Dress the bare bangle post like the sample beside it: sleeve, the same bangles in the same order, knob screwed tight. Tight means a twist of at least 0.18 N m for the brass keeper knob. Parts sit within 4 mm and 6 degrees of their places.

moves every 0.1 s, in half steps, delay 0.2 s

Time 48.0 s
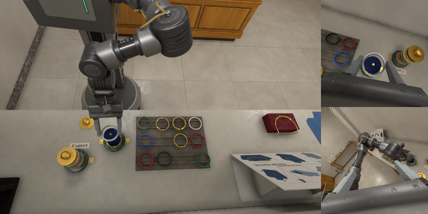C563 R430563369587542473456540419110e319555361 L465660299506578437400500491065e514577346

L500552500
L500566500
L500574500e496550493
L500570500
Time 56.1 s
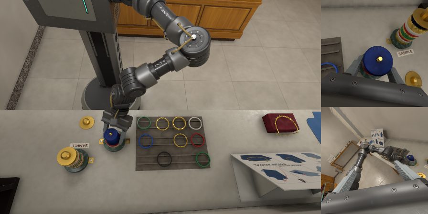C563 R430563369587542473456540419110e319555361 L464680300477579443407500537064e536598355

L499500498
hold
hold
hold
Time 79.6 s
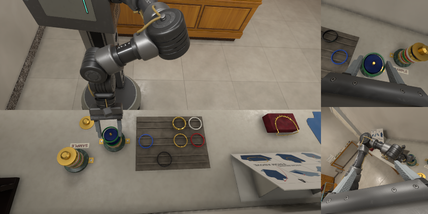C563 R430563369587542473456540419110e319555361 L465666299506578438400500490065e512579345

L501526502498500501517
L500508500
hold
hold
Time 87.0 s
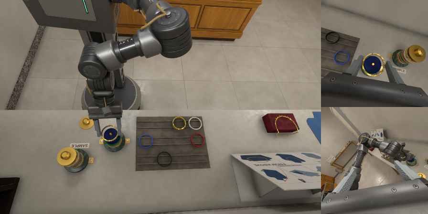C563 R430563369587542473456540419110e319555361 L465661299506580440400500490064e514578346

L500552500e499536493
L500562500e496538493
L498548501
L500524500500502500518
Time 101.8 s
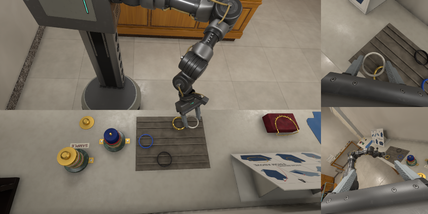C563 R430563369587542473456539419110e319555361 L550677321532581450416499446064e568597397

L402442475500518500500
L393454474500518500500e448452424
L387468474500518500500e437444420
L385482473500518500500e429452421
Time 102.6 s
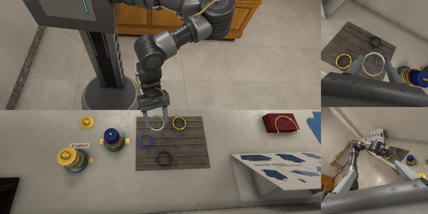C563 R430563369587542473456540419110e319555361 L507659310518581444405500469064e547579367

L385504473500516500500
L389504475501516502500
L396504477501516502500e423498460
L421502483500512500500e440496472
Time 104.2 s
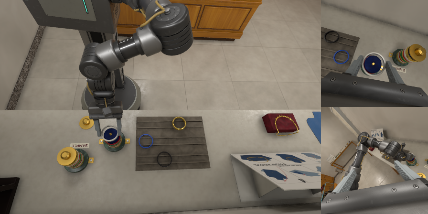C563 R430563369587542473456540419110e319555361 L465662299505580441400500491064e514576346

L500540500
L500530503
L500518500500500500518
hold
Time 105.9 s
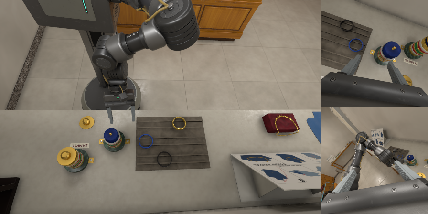C563 R429563369587542473456540419110e319555361 L478666316510581442401500483077e518574348

L610514510500484500500
L610514510502482499500
L611514509502482499500
L611516509500484500500
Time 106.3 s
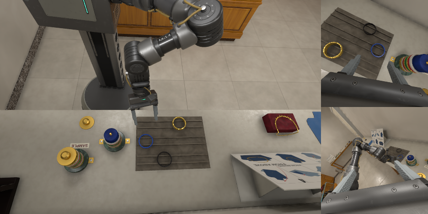C563 R430563369587542473456540419110e319555361 L502670318517581444404499471077e539580360

L610518510500484500500
L604524516500484500500e566546583
L589528520500484500500e553550573
L568526519500488500500
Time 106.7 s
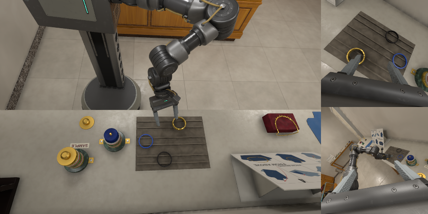C563 R430563369587542473456540419110e319555361 L525673320523582447409500459077e557587378

L544520513500492500500
L522510505
L507504502
L500500500
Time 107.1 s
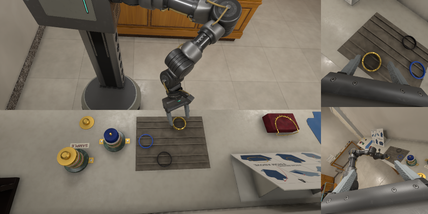C563 R430563369587542473456539419110e319555361 L538679323527582449412500452077e565594390

hold
hold
L503518497
L505536493
L503540495
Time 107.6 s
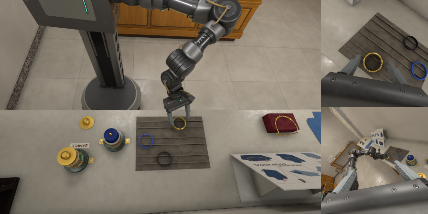C563 R430563369587542473456540419110e319555361 L539679324527582449412500452077e566595391

L500532497
L502522499
L500512500
L498504501
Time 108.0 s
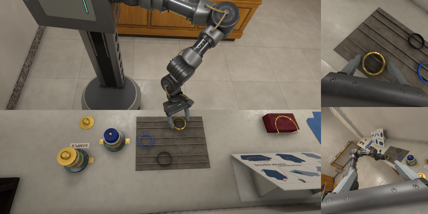C563 R430563369587542473456540419110e319555361 L539686322527582449412500452077e565598390

hold
hold
L500500500500500500485
hold
hold
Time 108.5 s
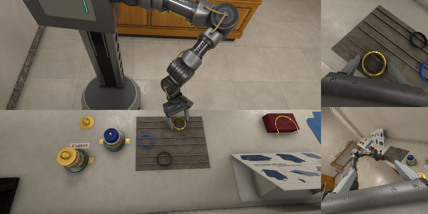C563 R430563369587542473456540419110e319555361 L539688322527582449412500452077e565599390

hold
L497488500
L490468498500500500497
L472446492500504500497
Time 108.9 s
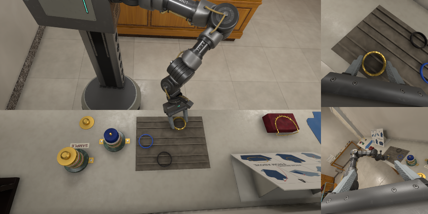C563 R430563369587542473456540419110e319555361 L539688322527582449412500452065e565599390

L449434485500510500497
L431428479500514500497e470454452
L423424476499514498497e460448442
L419428474500514497497
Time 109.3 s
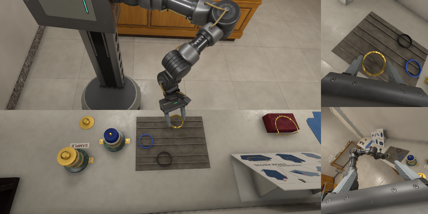C563 R430563369587542473456539419110e319555361 L532676320525582448410499456065e564595387

L411438475502514499497
L405452472501516502497e441454438
L401464471500516500497e428444435
L398478470500516500497e421450436
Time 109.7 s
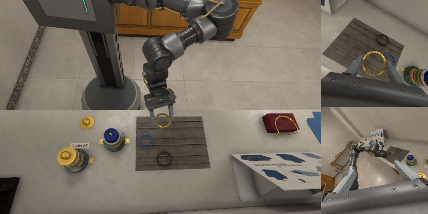C563 R430563369587542473456540419110e319555361 L514662315520582446406500466065e554584375

L395490470500516500497e417470437
L394500469500514500497e418488438
L394504469500514500497e416494442
L396506469500514500497e420498450
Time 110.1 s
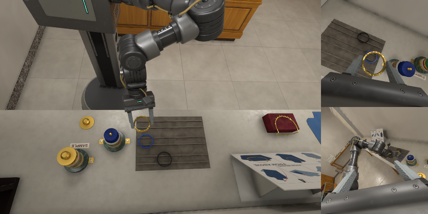C563 R430563369587542473456540419110e319555361 L493658308513582444403500477065e538575361

L400506473500514500497e423500457
L414504478501512502497e435502468
L440502484500508500497e454504479
L467500491498506501497e475502489
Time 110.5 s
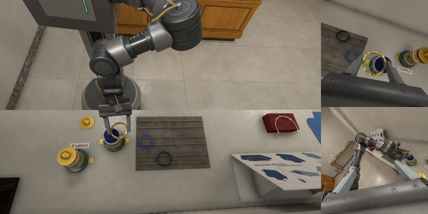C563 R430563369587542473456540419110e319555361 L471660301508582443401501487065e521574349

L486500496498504501497
L496500498
L500500500500500500497
L498498501500500500497
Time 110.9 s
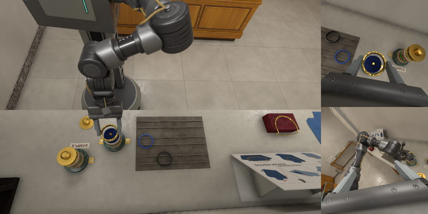C563 R430563369587542473456540419110e319554361 L465660299506582442400500491065e514574346

hold
L500500500
hold
hold
L501506502
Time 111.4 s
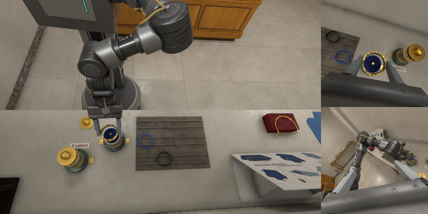C563 R430563369587542473456540419110e319555361 L465660299505582442400500491065e514574346

L501514502
L501524502
L500532500
L500532500
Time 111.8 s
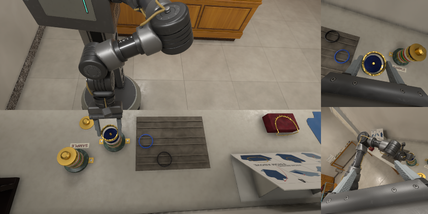C563 R430563369587542473456540419110e319555361 L465661299505582442400500491065e514576346

L500526500
L500518500
L500512500500500500517
L500506500
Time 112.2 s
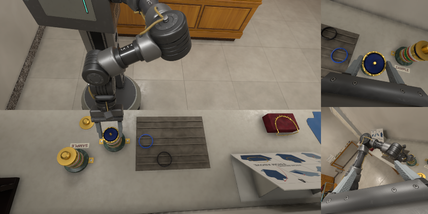C563 R430563369587542473456540419110e319555361 L465668299506582443400500491065e514580345

hold
hold
hold
hold
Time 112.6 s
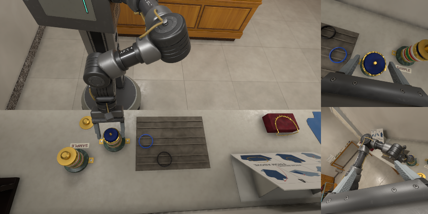C563 R430563369587542473456540419110e319555361 L465669299506582443400500491082e514582344

L499486521
L495474541500500500472
L481470555500504500500
L464478561500512500500e465460498
L443498550500522500500e455474493
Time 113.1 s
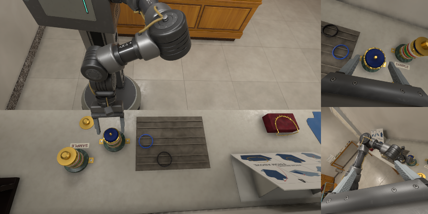C563 R430563368587542473456540419110e319555361 L464666305505582442400500491082e513579345

L423520535500532500500
L412534529502538499500
L411536527500538500500
L413538530498538501500
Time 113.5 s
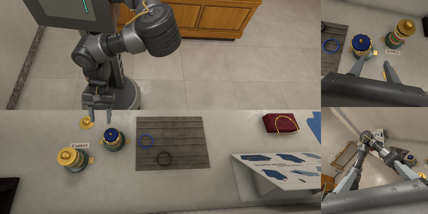C563 R430563369587542473456540419110e319555361 L451667314495581442400500509054e505576343

L422540531500536500500
L444536526500528500500
L463528521501520502500
L482516512500510503500e497516497
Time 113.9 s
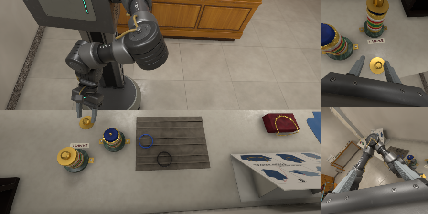C563 R430563369587542473456540419110e319555361 L434675320480582446406501535054e498585339

L494506505
L498502501500502500500
hold
hold
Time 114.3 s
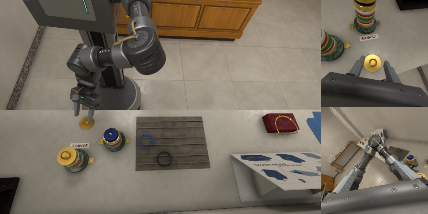C563 R430563369587542473456540419110e319555361 L430678322476581447409500541054e496589338

hold
L500522497
L498544494500500500490
L499552496
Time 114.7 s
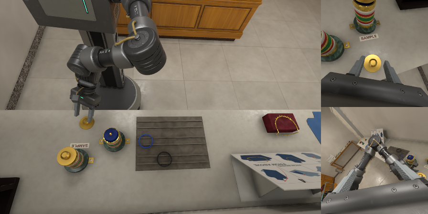C563 R430563369587542473456540419110e319555361 L430678322476581447409500541054e497589338

L500542497
L500528500
L500514500
hold
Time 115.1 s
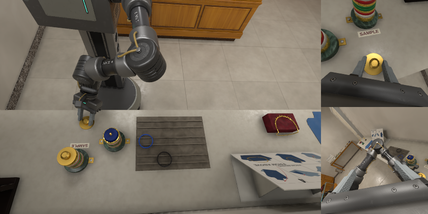C563 R430563368587542473456540419110e319555361 L430688321476581447409500541044e498598338

L500502500
hold
L500500500500500500479
hold
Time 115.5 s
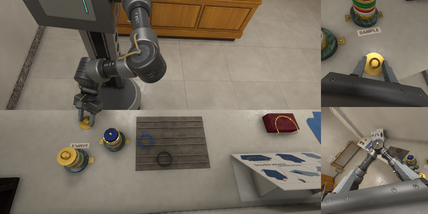C563 R430563369587542473456540419110e319555361 L430689321476581447409500541044e498600338

hold
hold
hold
hold
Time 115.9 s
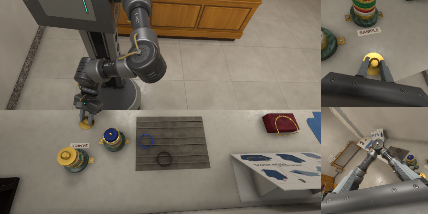C563 R430563369587542473456540419110e319555361 L430689321476581447409500541029e498601338

L500488500500500500493
L502470499500498500504
L507448496500494500500
L516430492500490500500e495426504
L523416487500484500500
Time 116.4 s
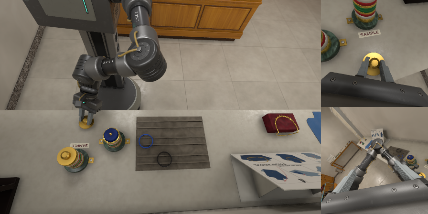C563 R430563368587542473456540419110e319555361 L430685321476581447409500540029e498598338

L527410483500482500500
L536414475500480500500
L551424468500478500500
L563442461500478500500
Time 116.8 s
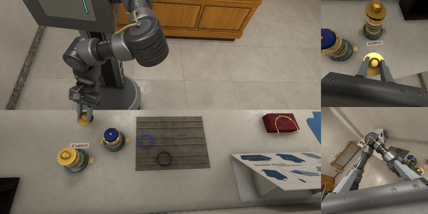C563 R430563369587542473456540419110e319555361 L435668318482581445405500530029e498582340

L568466457500480500500
L559486462500484500500
L542496473499488498500e529496510
L526500484e515498506
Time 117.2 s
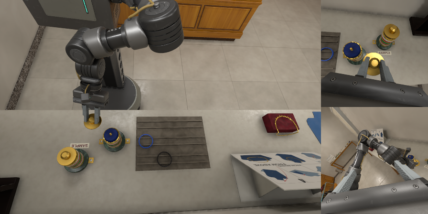C563 R430563369587542473456540419110e319555361 L448658310491581443401499515029e507573344

L511500491e508496504
L503500497500498500500e503500500
hold
hold
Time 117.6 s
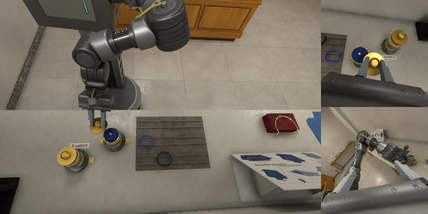C563 R430563369587542473456540419110e319555361 L453658306493581442401500512029e511572346

hold
L500498500
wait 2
L514500491
L527502483
L542504476
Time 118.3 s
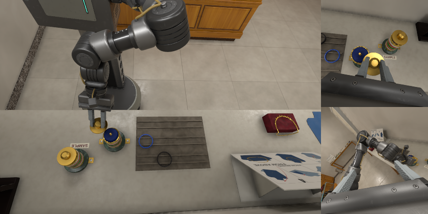C563 R430563369587542473456540419110e319555361 L453658306494581442401500511029e511573346

L547504472
L541504474
L529502481
L514502491
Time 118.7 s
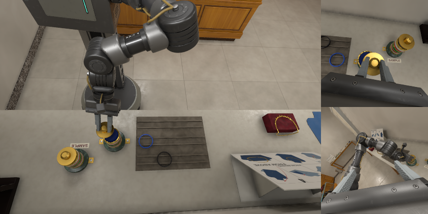C563 R430563369587542473456540419110e319555361 L461659302494581442401500511029e520575349

L503504497
L500508500
L500512500
L501512502
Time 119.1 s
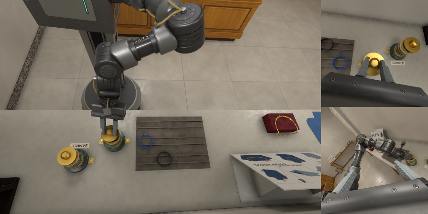C563 R430563369587542473456540419110e319555361 L464660299494581442401500511029e524577350

L500508503
L500506500
hold
hold
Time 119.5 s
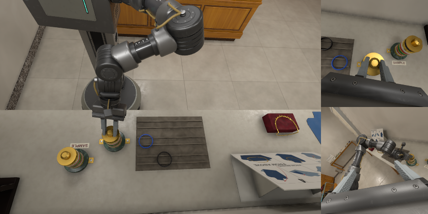C563 R430563369587542473456540419110e319555361 L465662299494581442401500511029e524579350

L500502500500500500517
L500500500503500500500
L500502500514494499500
L501502502526488497500e468478490
L500500503532484497500
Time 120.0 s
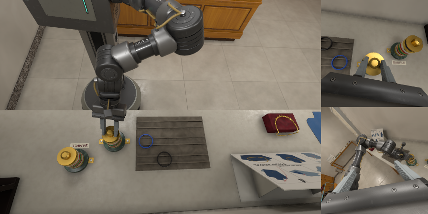C563 R430563369587542473456540419110e319555361 L465662299494582444401500511042e524579350

L500500503534484498500
L500500503536484499500
L501500504534484500500
L501500504533484502500
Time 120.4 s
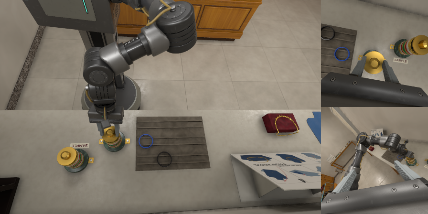C563 R430563369587542473456540419110e319555361 L465662300500593464400500499046e517575347

L500500503534484503500
L500500503534484503500e460492489
L498500504532476504500e455488490
L498498501519444505500
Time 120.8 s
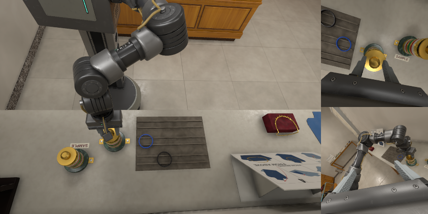C563 R430563369587542473456539419110e319555361 L465662301501599488401500488046e511575345

L501500502507410502500e490498498
L501502502500392500500
L501500502500390500500e498494501
L500500500500386500500
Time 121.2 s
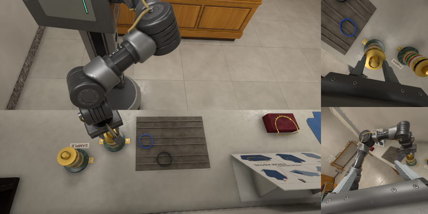C563 R430563368587542473456540419110e319555361 L465662301500600500418500443046e505574343

L499498498500388500500e498496501
L498500501500386500500
L500500500500386500500e498494501
L501500502500388500500
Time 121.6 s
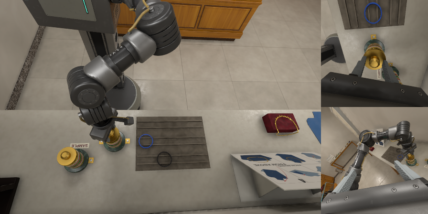C563 R430563369587542473456540419110e319555361 L465662301500600500485500401046e505574343

L500498500500388500500e498494501
L500500500500388500500
L500500500500386500500e500498500
L500502500501388502500e500500500
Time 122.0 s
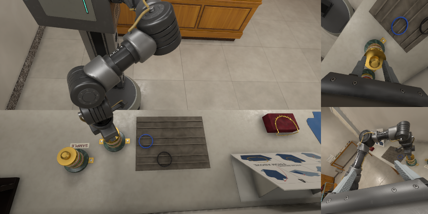C563 R430563369587542473456540419110e319555361 L465662301500600500562500422046e505574343

L500500500500396500500
L501500502500432500500
hold
L500498500
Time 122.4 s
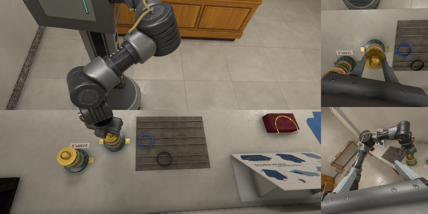C563 R430563369587542473456540419110e319555361 L465662301500600500599500487046e505575343

L498500501500500500475
hold
hold
hold
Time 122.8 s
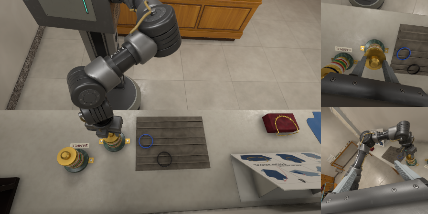C563 R430563369587542473456540419110e319555361 L465662301500600500600500492041e505575343

hold
hold
L500498500500508500500
L500498500500546500490
L500500500500586500500e493480504
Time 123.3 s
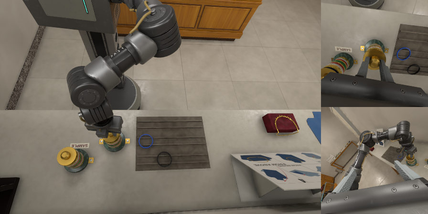C563 R430563369587542473456540419110e319555361 L465662301500600500600500491029e505576343

L500500500500606500500
L500500500500610500500
L500500500500612500500
L500500500500612500500e488476505
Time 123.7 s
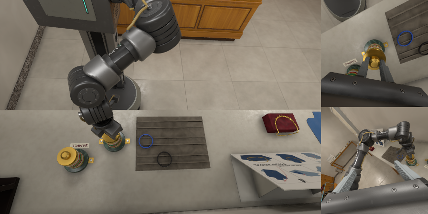C563 R430563369587542473456540419110e319555361 L465662301500600500577500436029e504572344

L500500500500612500500e491486502
L500500500500612500500
L500500500500610500500e503502500
L500500500500610500500
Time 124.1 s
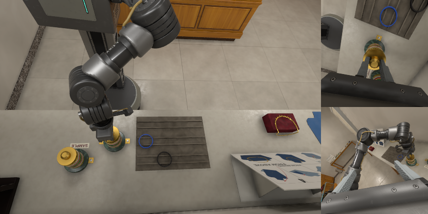C563 R430563369587542473456540419110e319555361 L465662301500600500506500400029e502569344

L500500500500610500500e502504499
L500500500500612500500
L500500500500610500500e503502500
L500500500500610500500
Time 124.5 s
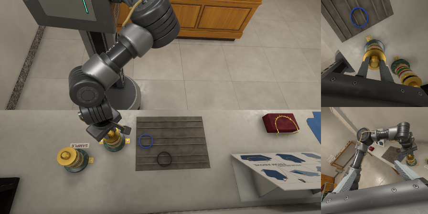C563 R430563369587542473456540419110e319555361 L465662301500600500433500426029e502569344

L500500500500610500500e503502500
L500500500500610500500
L500500500500610500500e503502500
L500500500500610500500e506506501
